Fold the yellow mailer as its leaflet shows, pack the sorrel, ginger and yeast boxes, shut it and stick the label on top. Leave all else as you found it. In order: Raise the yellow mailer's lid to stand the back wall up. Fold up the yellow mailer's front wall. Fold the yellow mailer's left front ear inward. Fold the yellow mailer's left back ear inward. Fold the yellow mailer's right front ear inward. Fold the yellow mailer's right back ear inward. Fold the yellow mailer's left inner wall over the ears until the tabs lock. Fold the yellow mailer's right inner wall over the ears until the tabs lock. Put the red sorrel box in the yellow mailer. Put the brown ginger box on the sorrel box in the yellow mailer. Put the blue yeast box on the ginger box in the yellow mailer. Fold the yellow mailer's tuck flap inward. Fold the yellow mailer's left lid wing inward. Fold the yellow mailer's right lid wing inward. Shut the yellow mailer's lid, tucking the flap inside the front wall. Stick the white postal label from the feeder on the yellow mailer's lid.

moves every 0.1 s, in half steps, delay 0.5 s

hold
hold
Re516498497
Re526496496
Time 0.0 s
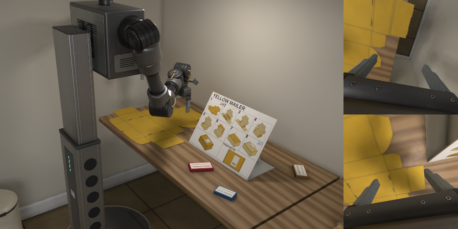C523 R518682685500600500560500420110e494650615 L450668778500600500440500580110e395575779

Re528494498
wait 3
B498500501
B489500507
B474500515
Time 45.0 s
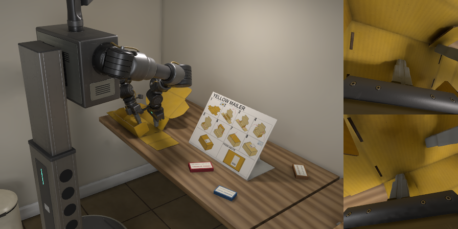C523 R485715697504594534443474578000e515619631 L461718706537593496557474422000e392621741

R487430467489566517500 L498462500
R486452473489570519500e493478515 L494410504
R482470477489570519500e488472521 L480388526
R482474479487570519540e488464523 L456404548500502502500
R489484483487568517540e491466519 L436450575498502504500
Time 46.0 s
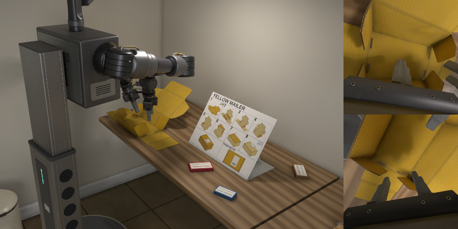C523 R476694682504598518525482595068e517606634 L453698715536593496556475421000e382606749

R511498489493542511500 L422516602497502508500
R506500496 L422518604497502508500
L425518598495502508500
L434524585497502508500e498498500
L462548551
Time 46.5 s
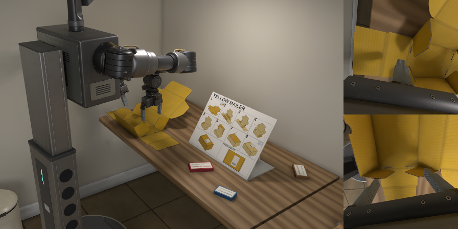C523 R479694679496600508577498564110e521603632 L433702742529595490557475422000e361602752

L485568519
L498554500
hold
hold
hold
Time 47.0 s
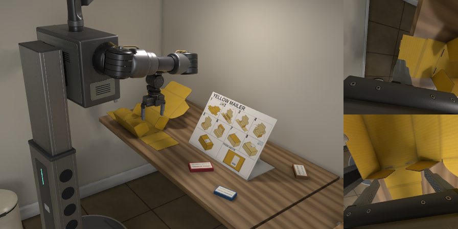C523 R480693678495600507581500559110e521604631 L416709764523596487557475421000e357602751

hold
hold
hold
R498498500 L500500498
hold
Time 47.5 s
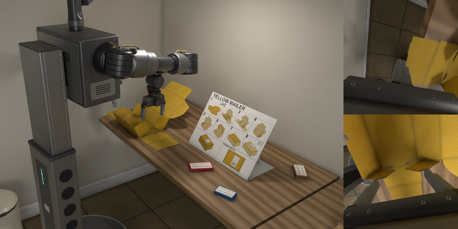C523 R480693678495600507581500559110e521604631 L415716764523596487557476421000e359607751

hold
R500500498
hold
hold
R498516502
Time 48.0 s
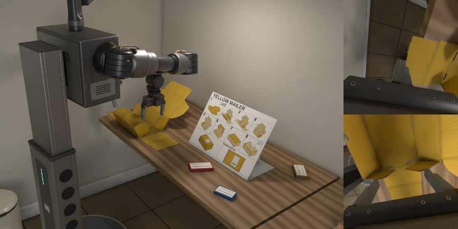C523 R480693678495600507581500559110e521604631 L416716764523596487557476421000e359607751

R496528502500500500490
R492526499
R492516495500500500467
R493516492500498500500
R498516496500498500461
R500516500
R500520500500500502470
